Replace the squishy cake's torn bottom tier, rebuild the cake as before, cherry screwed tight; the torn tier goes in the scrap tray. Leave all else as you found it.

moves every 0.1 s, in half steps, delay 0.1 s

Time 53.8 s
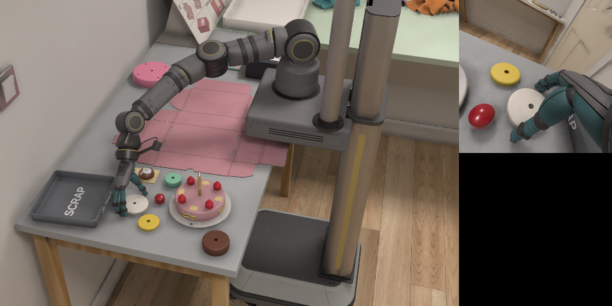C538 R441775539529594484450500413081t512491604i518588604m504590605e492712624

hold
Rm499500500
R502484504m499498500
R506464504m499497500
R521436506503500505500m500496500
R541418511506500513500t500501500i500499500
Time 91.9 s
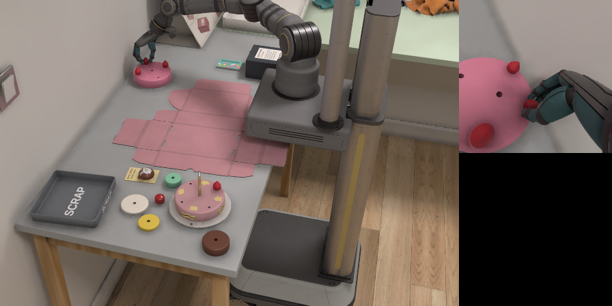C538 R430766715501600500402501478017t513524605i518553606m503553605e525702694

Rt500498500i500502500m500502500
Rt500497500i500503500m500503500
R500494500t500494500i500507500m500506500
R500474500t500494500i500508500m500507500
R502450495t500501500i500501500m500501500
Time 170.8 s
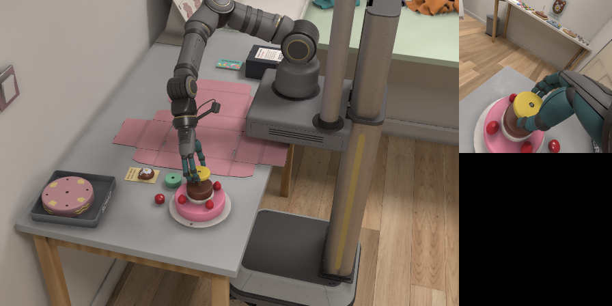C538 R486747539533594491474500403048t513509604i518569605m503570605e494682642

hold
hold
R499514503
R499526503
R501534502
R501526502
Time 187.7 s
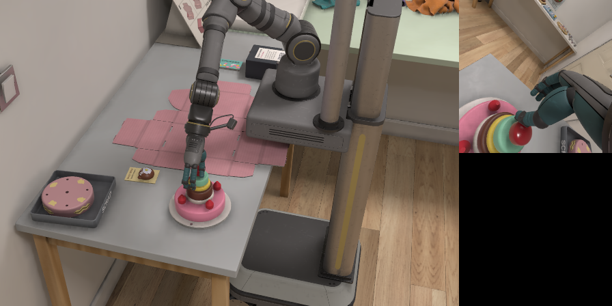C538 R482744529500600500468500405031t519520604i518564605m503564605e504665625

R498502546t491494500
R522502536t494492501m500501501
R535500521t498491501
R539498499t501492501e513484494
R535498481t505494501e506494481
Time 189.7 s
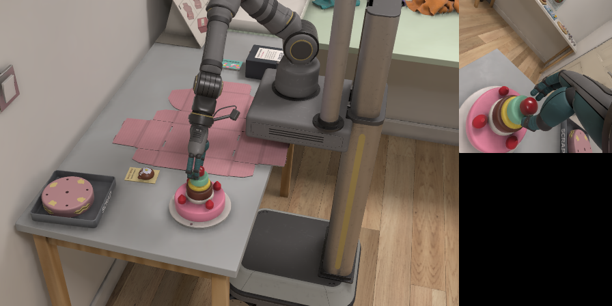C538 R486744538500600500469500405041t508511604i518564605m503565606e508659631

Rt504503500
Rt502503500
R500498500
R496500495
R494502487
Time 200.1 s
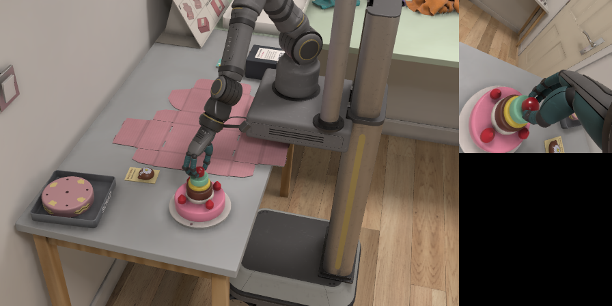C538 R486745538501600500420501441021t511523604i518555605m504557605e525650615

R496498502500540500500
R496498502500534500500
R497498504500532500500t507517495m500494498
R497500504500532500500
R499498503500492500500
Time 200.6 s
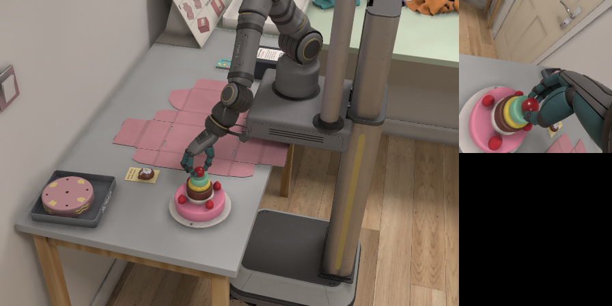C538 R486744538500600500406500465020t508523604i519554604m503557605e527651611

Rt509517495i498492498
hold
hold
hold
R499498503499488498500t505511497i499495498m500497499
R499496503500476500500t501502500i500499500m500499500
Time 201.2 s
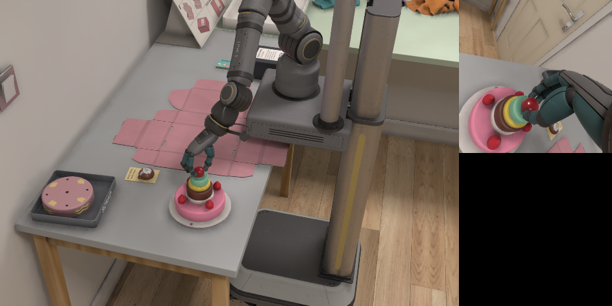C538 R486744538500600500410500457020t510523604i518555605m503556604e526650613

R499494503500476500500t500499500i500501500m500501500
Rt500499500i500501500m500502500
R498492501t499498500i500502500m500503500
R499488503t500498500i500503500m500503500
R499472503t500492500i500507500m500507500
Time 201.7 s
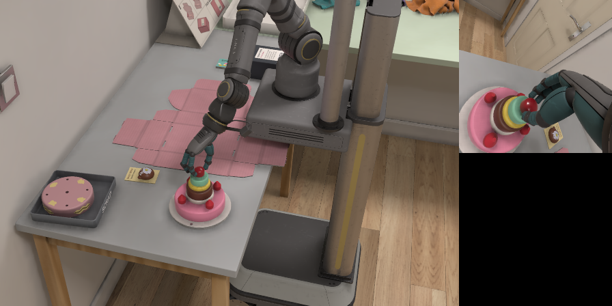C538 R486743538500600500415500447025t510520604i518557605m503559605e526650615

R502452504t501493500i500507500
R506428513t502494500
R514410524i500503500
R526406539
R534410548
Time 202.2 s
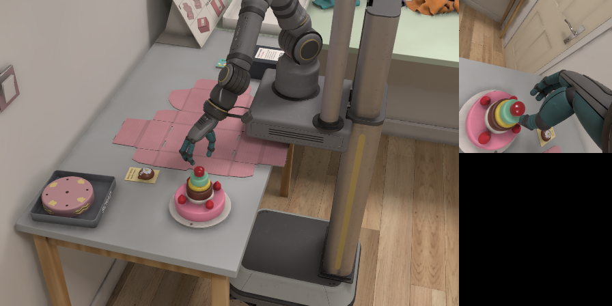C538 R487730540500600500415500447039t512513604i518565605m503565605e535643622

R532430547
R525448537
R513472522
R505486511
hold
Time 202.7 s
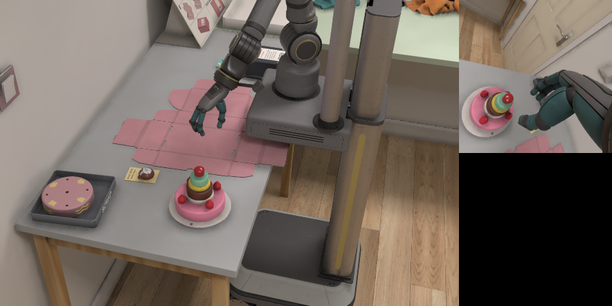C538 R493717548500600500415500447040t512513604i518565605m503565605e548639628

hold
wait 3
R497498504
hold
hold
hold
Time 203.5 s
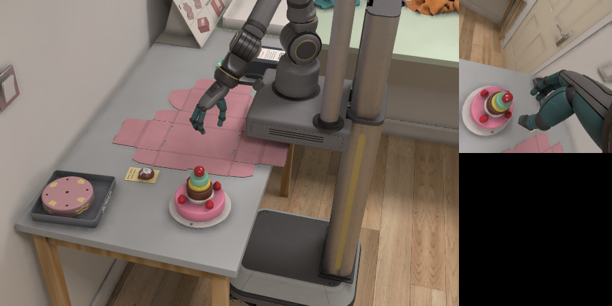C538 R493717548500600500415500447040t512513604i518565605m503565605e548639628

R499500503
hold
hold
hold
hold
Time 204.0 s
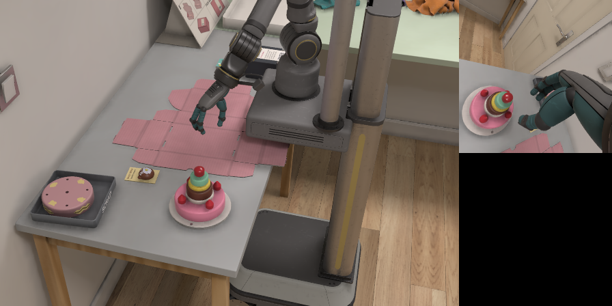C538 R493717548500600500415500447040t512513604i518565605m503565605e548639628

hold
hold
hold
hold
hold
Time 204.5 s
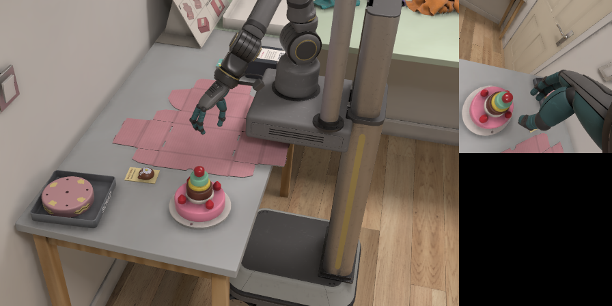C538 R493717548500600500415500447040t512513604i518565605m503565605e548639628

done
